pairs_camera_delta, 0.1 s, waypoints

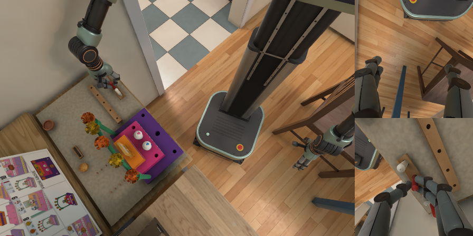R -295 -155 851, 7 30 95, -98 22 0, 5, tips 0 -12 146, 12 10 147, -12 10 147. L 604 172 920, 19 31 93, 42 -88 21, 126, tips 0 75 145, 12 -74 147, -12 -74 147. Base. Camera 1592, -7 -30 -95

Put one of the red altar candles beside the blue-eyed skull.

R: position x=+0 y=-2 z=-6 rotation rx=+0.1 ry=+0.2 rz=+0.3 grip=-5 thumb thumb_x=+0 thumb_y=+8 thumb_z=-4 index index_x=+0 index_y=-4 index_z=-3 middle middle_x=+0 middle_y=-6 middle_z=-3 | L: position x=+1 y=+1 z=+0 rotation rx=-0.2 ry=+0.0 rz=-0.1 | base forward=+0 left=+0 turn_left=+0.0
